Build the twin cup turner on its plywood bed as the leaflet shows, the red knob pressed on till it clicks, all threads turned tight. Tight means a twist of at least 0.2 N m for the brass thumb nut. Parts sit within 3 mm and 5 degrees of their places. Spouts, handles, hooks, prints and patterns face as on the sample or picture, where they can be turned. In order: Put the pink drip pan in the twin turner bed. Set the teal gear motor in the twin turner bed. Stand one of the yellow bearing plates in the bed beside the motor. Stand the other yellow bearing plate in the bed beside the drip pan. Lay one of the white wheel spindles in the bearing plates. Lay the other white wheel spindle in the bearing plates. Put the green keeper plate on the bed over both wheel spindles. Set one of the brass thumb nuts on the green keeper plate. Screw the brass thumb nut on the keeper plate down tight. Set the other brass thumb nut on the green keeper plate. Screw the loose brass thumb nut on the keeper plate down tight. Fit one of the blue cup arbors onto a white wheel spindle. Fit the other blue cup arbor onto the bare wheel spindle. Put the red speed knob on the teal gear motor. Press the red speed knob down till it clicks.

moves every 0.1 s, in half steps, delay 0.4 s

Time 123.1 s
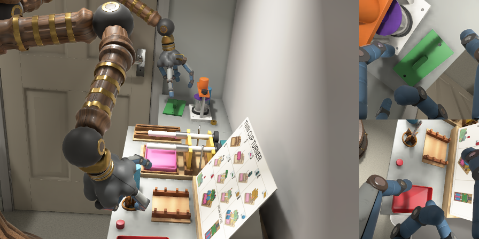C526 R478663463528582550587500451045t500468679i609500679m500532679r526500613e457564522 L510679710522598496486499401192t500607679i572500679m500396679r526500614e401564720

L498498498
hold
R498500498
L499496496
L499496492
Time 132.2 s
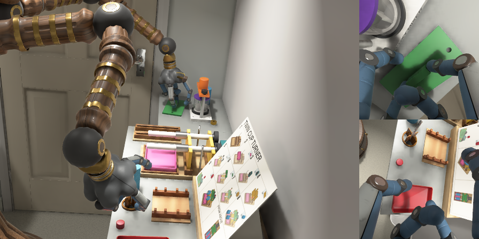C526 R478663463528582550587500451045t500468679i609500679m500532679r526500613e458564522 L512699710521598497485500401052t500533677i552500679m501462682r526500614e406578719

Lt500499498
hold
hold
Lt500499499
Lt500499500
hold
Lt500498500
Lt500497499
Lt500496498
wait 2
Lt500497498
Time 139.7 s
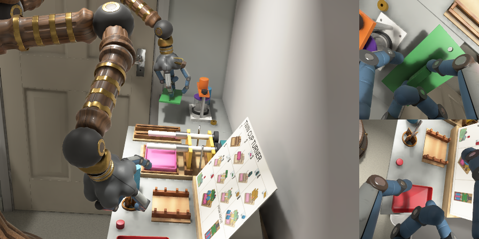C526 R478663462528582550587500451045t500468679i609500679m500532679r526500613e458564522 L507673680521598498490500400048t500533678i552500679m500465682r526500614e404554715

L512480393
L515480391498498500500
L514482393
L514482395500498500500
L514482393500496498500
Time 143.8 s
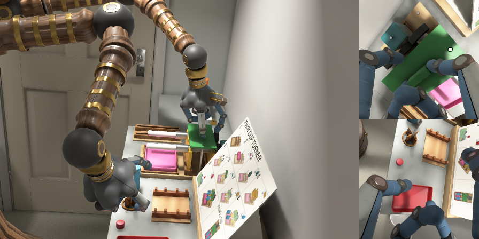C526 R478663462528582550587500451045t500468679i609500679m500532679r526500613e457564522 L534668579520598506503505400048t500533678i552500679m500465682r526500614e454562649

L498508502
L498504502
L498500502
hold
hold
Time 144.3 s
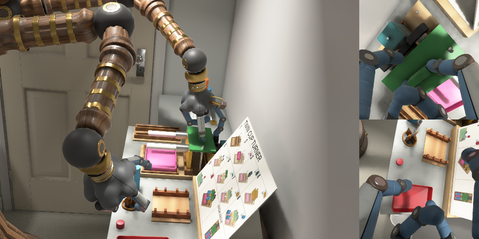C526 R478663462528582550587500451045t500468679i609500679m500532679r526500613e457564522 L534671579520598506503505400048t500533678i552500679m500465682r526500614e454564649

Lt500513500i493500502m500491500
Lt500513499m500493499
Lt500512498i493500502m500493499
L498500502t500504500i490500499m500493499
Lt500498502i489500499m500496499
Lt500496503i488500499
L496498501t500493503i490500498
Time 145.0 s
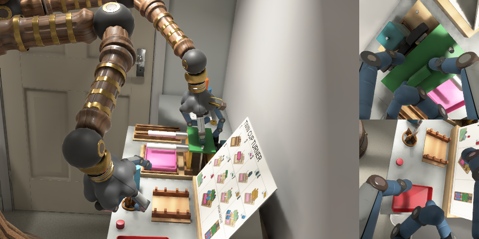C526 R478663462528582550587500451045t500468679i609500679m500532679r526500613e458564522 L534672579520598506503505400061t500542677i548500681m500461681r526500614e454564648

Lt500492502
Lt500492501i496500499
Lt500495500
Lt500501498
Lt500508497
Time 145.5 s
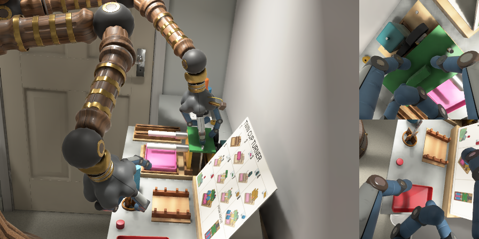C526 R478663462528582550587500451045t500468679i609500679m500532679r526500613e457564522 L533672579520598505503505400066t500541679i532500680m500455680r526500614e454564649

Lt500510497
L498496500t500511497
L496478499t500506500
L494460501t500499502m500500499
L493446503t500496503
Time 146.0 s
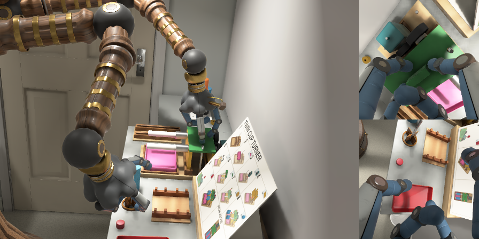C526 R478663462528582550587500451045t500468679i609500679m500532679r526500613e458564522 L533672579520598505503505400064t500540677i530500679m500455680r526500614e454564649

L495444507500502498500t500496502
L506456525497508493500
L519474545494516487500
L532500566493522483500t500499500
L541520577491526478500
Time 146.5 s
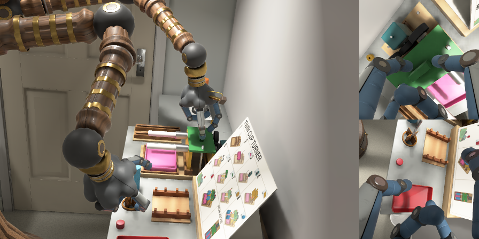C526 R478663462528582550587500451045t500468679i609500679m500532679r526500613e458564522 L533665579520598506503505400069t500545678i530500679m500456679r526500614e453560650

L544528582491526476500
L546526582491526476500
L544526582489528476500
L544532582490528474500
L545542580490526474500
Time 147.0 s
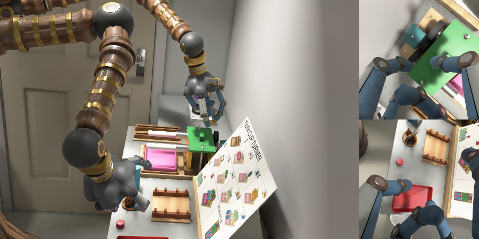C526 R478663462528582550587500451045t500468679i609500679m500532679r526500613e458564522 L540661592533594497487501401067t500543679i530500679m500456679r526500614e448558665

L545552578491526476500
L540562571491524478500
L532566557493518481500
L522558540496512485500
L513544524498508490500
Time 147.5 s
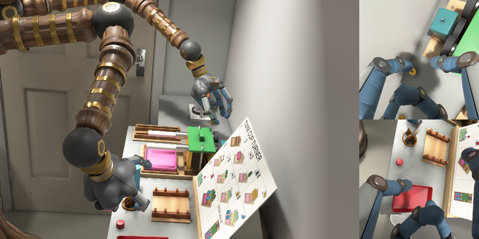C526 R478663462528582550587500451045t500468679i609500679m500532679r526500613e458564522 L554669614550584478462499408067t500542679i530500679m500456679r526500614e439572686

L504524511
hold
L498498498500500500500
hold
hold
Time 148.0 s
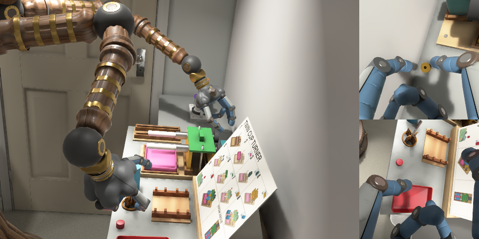C526 R478663463528582550587500451045t500468679i609500679m500532679r526500613e457564522 L563686628557575465447501415067t500542679i530500679m500456679r526500614e434595694

hold
hold
L496496497
L497494495
hold
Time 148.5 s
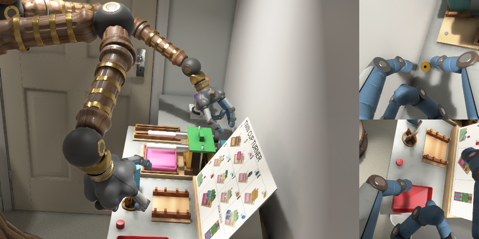C526 R478663462528582550587500451045t500468679i609500679m500532679r526500613e457564522 L563686628557574465447501415067t500542679i530500679m500456679r526500614e434596694

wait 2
Lt500490500m500509500
hold
Lm500509500
Lm500506500
hold
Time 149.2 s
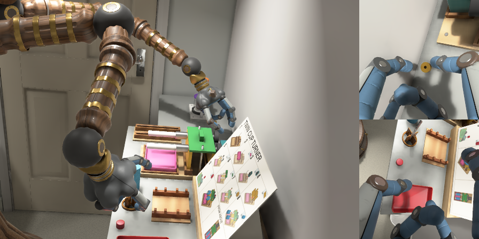C526 R478663462528582550587500451045t500468679i609500679m500532679r526500613e457564522 L563686628557574465447501415066t500542679i530500679m500456679r526500614e434595694

hold
hold
hold
hold
L505520493
L512542488500502500500
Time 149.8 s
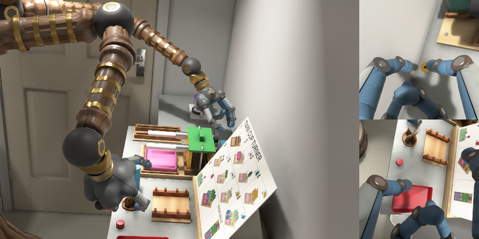C526 R478663462528582550587500451045t500468679i609500679m500532679r526500613e458564522 L563686628557574465447501415046t500532679i530500679m500467679r526500614e434595694

L515554482
L517552484
L514546488
L509534491
L503516496
L498502498i502498500
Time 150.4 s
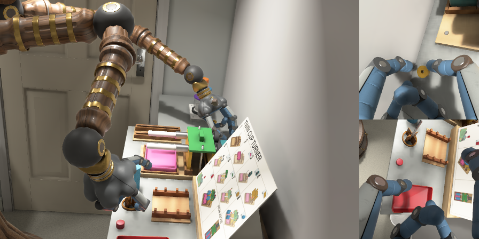C526 R478663462528582550587500451045t500468679i609500679m500532679r526500613e457564522 L566695625556575464446500416045t500532679i530500679m500467679r526500614e436602690

L498498498500500500500i503497500m500500499
Li504496501
Li506496502
Li507496503
L500496500i508496503
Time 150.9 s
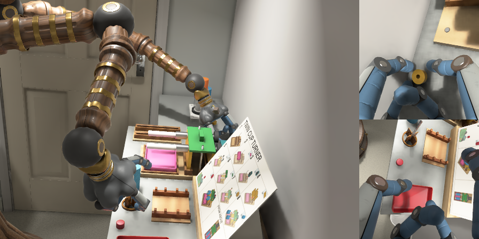C526 R478663462528582550587500451045t500468679i609500679m500532679r526500613e457564522 L568702624556574464446501416045t500532679i529501678m500468679r526500614e438609685

L500494500i508496503
Li507496503
Lm500500501
Li506496502
L502494498i505496501
Lt500490501i505498500m500507501
Lt500490500i501499499m500508500
Lm500509499
Lm500511497
Li505498502m500512496
